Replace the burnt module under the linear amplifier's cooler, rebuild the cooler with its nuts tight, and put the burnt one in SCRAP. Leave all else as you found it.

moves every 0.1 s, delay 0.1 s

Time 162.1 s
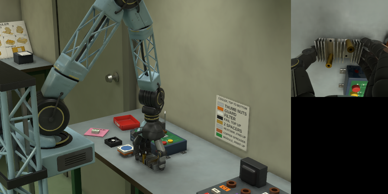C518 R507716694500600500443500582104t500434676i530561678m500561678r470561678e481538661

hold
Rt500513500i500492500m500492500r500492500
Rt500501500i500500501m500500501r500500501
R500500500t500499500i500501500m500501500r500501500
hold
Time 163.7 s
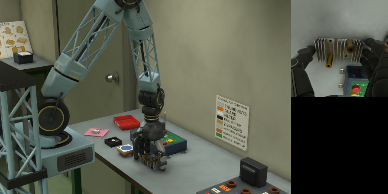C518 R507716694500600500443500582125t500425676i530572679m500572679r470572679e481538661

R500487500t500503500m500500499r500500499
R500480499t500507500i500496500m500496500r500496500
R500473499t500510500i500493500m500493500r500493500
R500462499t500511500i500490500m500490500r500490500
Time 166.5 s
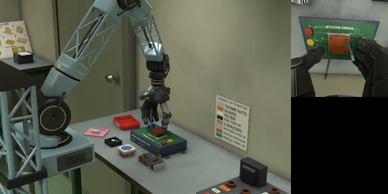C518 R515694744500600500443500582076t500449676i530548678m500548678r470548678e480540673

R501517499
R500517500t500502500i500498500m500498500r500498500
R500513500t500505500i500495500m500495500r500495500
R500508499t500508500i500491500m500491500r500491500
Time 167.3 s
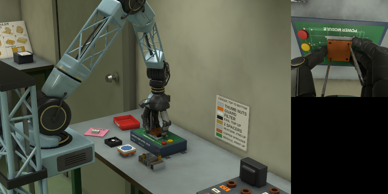C518 R515702744500600500443500582057t500458676i530538679m500539678r470539678e483544676

Rt500519495i500492498m500492498r500492498
Rt500524493i500488497m500488497r500488497
Rt500522494
Rt500524493i500485497m500486497r500485497
Rr500486497
Ri500486497
R500498500
R500493500
R500487500
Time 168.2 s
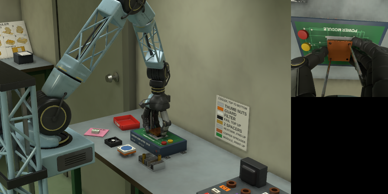C518 R515702744500600500443500582054t500460675i530537678m500538678r470538678e483544676

R500478499
R500471499
R500466500
R500464500
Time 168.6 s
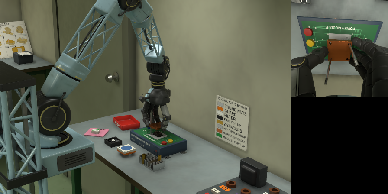C518 R515692744500600500443500582054t500460675i530537678m500538678r470538678e478538671

R500463500
R500463500e487488484
R500465500
R499468500
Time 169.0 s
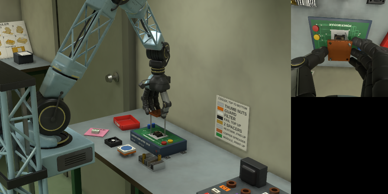C518 R515676744500600500443500582054t500460675i530537678m500538678r470538678e471533664

R494478501
R488490502
R479503504
R469512505
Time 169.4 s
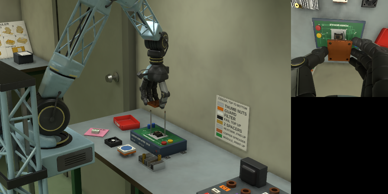C518 R512669744500600500443500582054t500460675i530537678m500538678r470538678e467530662

R459519507
R451524509
R446526510
R446528509
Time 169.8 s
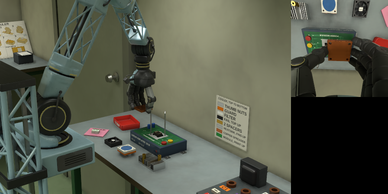C518 R492678748500600500443500582054t500460675i530537678m500538678r470538678e462530669

R450532508
R457536507
R470538506
R484536503
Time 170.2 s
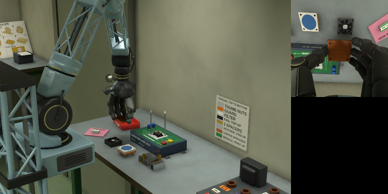C518 R472694752501600500443501582054t500460675i530537678m500538678r470538678e462534682

R493528501
R498518500
R499508500
hold
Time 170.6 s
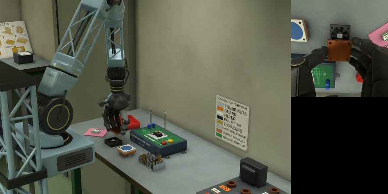C518 R469705752500600499443501582054t500460675i530537678m500538678r470538678e464539689

hold
hold
hold
R501499499500500502500
R502498499500500505500
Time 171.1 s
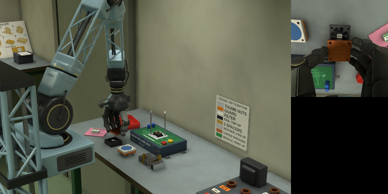C518 R469705752499600500443500582054t500460675i530537678m500538678r470538678e465539688

R502499499499500506500
R501499499499500505500
R500499500
R500498500500500501500
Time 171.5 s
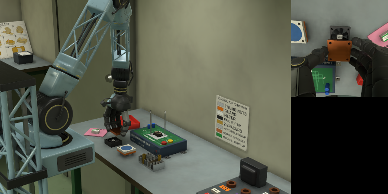C518 R469705752493600499443497582054t500460675i530537678m500538678r470538678e471541686

R500499500
hold
R499499499
R495501496
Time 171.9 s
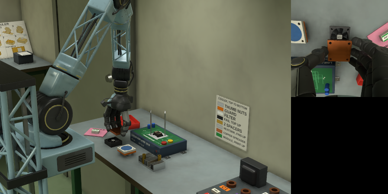C518 R469705752492600499444497582054t500460675i530537678m500538678r470538678e471541686

R490503494
R487507492
R487509491500499500500
R491512494
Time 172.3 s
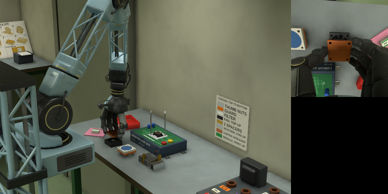C518 R465708749492600499443497582054t500460675i530537678m500538678r470538678e470541687

R496514497
R500512500
R500507500
R500502499
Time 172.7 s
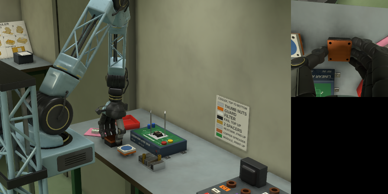C518 R463713748492600498443497582054t500460675i530537678m500538678r470538678e470543691

R500500499
hold
hold
Rt500512498i500493499m500493499r500493499
Rt500501500i500499500m500499500r500499500
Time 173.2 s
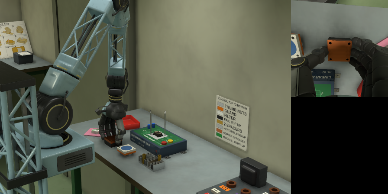C518 R463713748492600498443497582055t500460675i530538678m500538678r470538678e470544691

Rt500499500i500501500m500501500r500501500
hold
Rt500499500i500501500m500501500r500501500
Ri500501500
Rt500495500i500505500m500505500r500505500
Rt500491500i500509500m500508500r500508500
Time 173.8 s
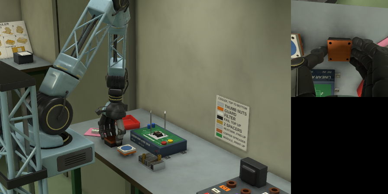C518 R463713748492600499443497582059t500458676i530540678m500540678r470540678e470544691

Rr500508500
Rm500505500
Rt500498500r500502500
hold
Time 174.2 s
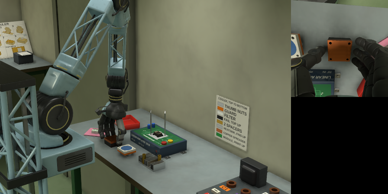C518 R463713748492600499443497582075t500450676i530548678m500548678r470548678e470544691

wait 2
R500493500500500499500
R500485500501500497500
R499482500501500496500
R499484499500500497500
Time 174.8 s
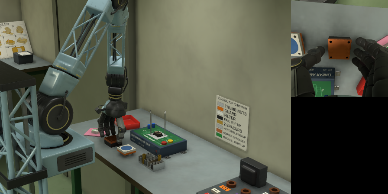C518 R464709748495600500443497582076t500450676i530548678m500548678r470548678e465540689

R500491500500500498500
R500497500
hold
hold
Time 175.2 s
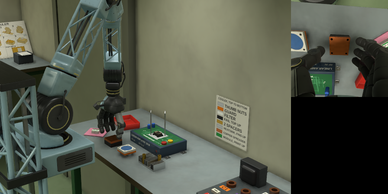C518 R463706748498600500443499582076t500450676i530548678m500548678r470548678e463538688

Rr500501500
Rt500493503i500511501m500506502r500511501
Rt500479504i500531500m500520503r500532500
Rt500467502i500551494m500533501r500551494
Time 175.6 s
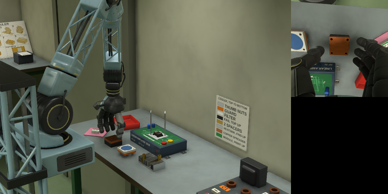C518 R463706748497600500443499582084t500446677i530555679m500552679r470555679e463538688

Rt500470499i500554484m500534498r500554484
Rt500476496i500538484r500538483
Rt500486497i500522486r500523486
Ri500513490r500513491
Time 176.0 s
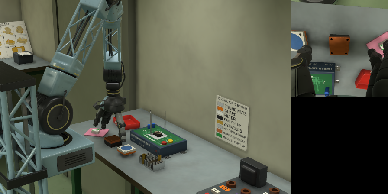C518 R463706748497600500443499582153t500410677i530618663m500589679r470617663e463538688

Rt500498499i500505495r500508494
R500498499t500502500i500506494m500499500
R500492499t500505500m500495500
R500484500500500499500t500507500m500492500
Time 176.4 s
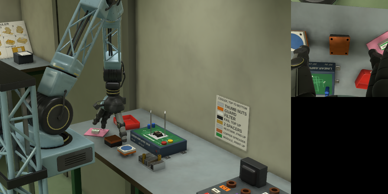C518 R463705748497600500443499582153t500409677i530619662m500589679r470625657e463538687

R500472500t500509499m500491499
R500462500500500499500t500510499m500490499
R502452499500498499500t500509499m500490499
R505447499500495499500t500507500m500490500
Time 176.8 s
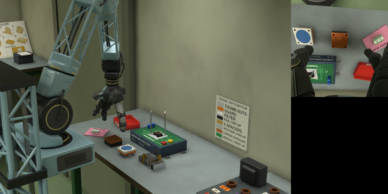C518 R464689748499600500442500581129t500422676i530619662m500574678r470625657e455529675

R514451499500488499500t500506500m500490500
R523460498499480500500t500507500m500490500
R533475498499473500500t500507499m500489500
R539487497500467500500t500508499m500489500
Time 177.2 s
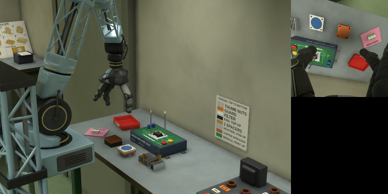C518 R473671747500600500422500562109t500430676i530619662m500562678r470625657e452524663

R541495497500464500500t500508500m500489500
R543498497499464500500t500508500m500489500
R543500496499464500500t500509500m500488500
R543500496500463500500t500509500m500488500
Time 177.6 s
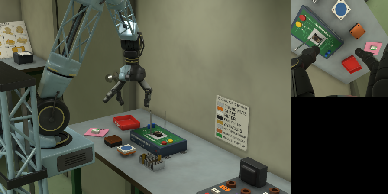C518 R491670746499600500401499511086t500438676i530619662m500548678r470625657e464528659

R543499496500463499500t500509500m500488500
R540499497500465499500t500509500m500489500
R536500497500469499500t500509500m500489500e531514487
R528501498500476499500t500510500m500495500e525513489
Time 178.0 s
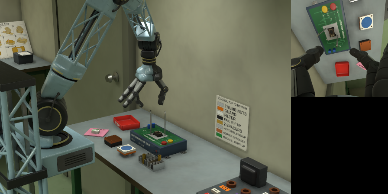C518 R509669744500600500409500459062t500449676i530619662m500534678r470625657e478534654

R521502498500482500500t500511500m500495500e517510494
R511509500500489500500t500512500m500497500e512508499
R505518500t500512500e511508504
R501529499t500508500m500499500e513510509
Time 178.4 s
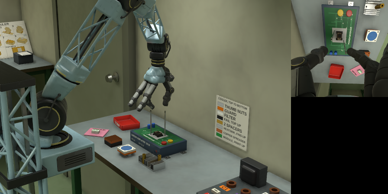C518 R515674744499600500417499444045t500461676i530619662m500529678r470625657e485539653

R500537500500500499500t500504499i500504496m500491498r500499501e516513512
R499539500t500501500i500506495m500499500r500500499e517515513
R500537500t500504500e515515513
R500530500t500506499i500504496m500495499r500500499e511512511
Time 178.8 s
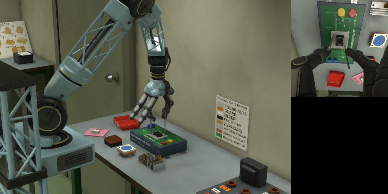C518 R515688744500600499417500444037t500465676i530621661m500526677r470623659e491544657

R499521500501500500500t500501500i500502498m500502501r500503497e507508508
R499510500t500502500
Ri500505496
Rm500502500
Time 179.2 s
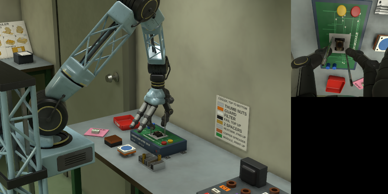C518 R515696744500600500418500443036t500469676i530622659m500528678r470620661e495548661

Ri500502498
R500500500
R500505500
R499511501
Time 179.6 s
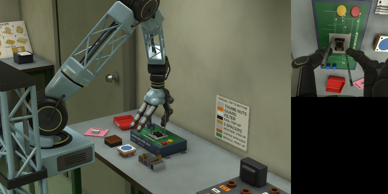C518 R515697744500600500418500443036t500469676i530624657m500528678r470620661e495548661

R499515501
R500516500m500499500
R500513500t500504500m500495500
R500509500t500507500m500492500
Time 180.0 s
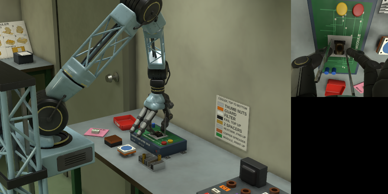C518 R514703744500600500417500444034t500470676i530624657m500527678r470620661e497551664

R500505500t500510500m500490500
Rt500501500m500498499
Rt500506498i500497502m500489496r500503498
Rt500512495i500493506m500480492r500499501
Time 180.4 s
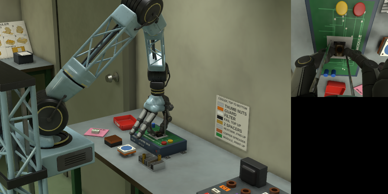C518 R514704744500600500418500443021t500476675i530623658m500521677r470620661e498552665

Rt500516494i500492506m500475489r500495504
Ri500492506m500477490r500491507
Ri500492506m500477490r500492506
Ri500492505r500492506
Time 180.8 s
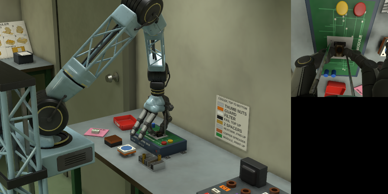C518 R514704744500600500418500443018t500477675i530614666m500519677r470613666e498552665

Ri500492505r500493505
Ri500492505r500495503
Ri500492505r500499501
R500495500i500492505r500499500
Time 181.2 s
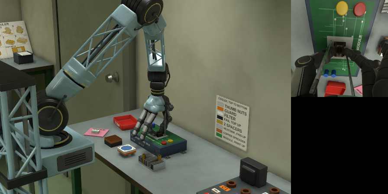C518 R514704744500600500418500443018t500477675i530604672m500519677r470607671e498552665

R500489500i500492504r500498501
R500482500
R499475500r500496502
R500468500
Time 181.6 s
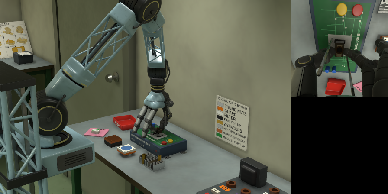C518 R514699744500600500418500443018t500477675i530596676m500519677r470605672e496549663

R500464500i500498501r500496502
R500463499r500496502
R500462500
R500462500r500497501
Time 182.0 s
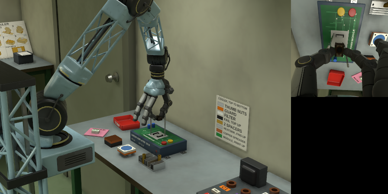C518 R514681744500600501417500444018t500477675i530595677m500519677r470600674e488541655

R500463500
R499470502499501500500r500497501
R497479505499503500500
R493494511500506501500
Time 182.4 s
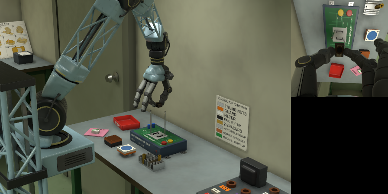C518 R514668744500600500417500444018t500477675i530594677m500519677r470597675e482537652

R489505518500510500500
R485515526500514500500
R479520534500518500500
R476523538500521500500
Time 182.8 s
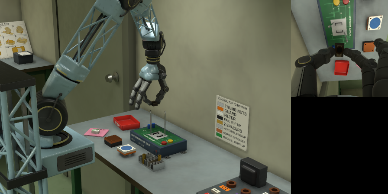C518 R507673756500600500407500464018t500477675i530594677m500519677r470596676e482539663

R475524540500522500500
R474525541501522500500
R474526542501523500500
R473526543501524500500
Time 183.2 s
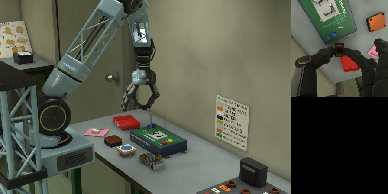C518 R498683771500600500400500493018t500477675i530594677m500519677r470596676e482543677

R473526545501524500500
R473526544500524500500
R473526543500523500500
R475524539501521500500
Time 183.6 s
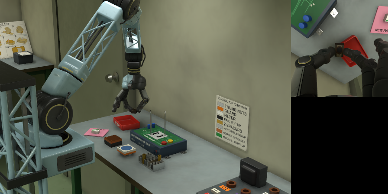C518 R484696793499600499406500533018t500478675i530594677m500519677r470596676e477555702

R479520532501518499500
R485514524501514499500
R490509517501509500500
R495505509501505500500
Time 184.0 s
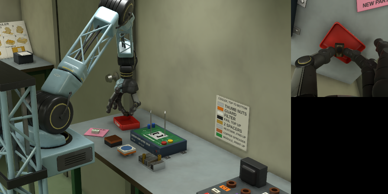C518 R477703805500600499415500553018t500478675i530594677m500519677r470596676e471561714

R499502503
hold
hold
hold
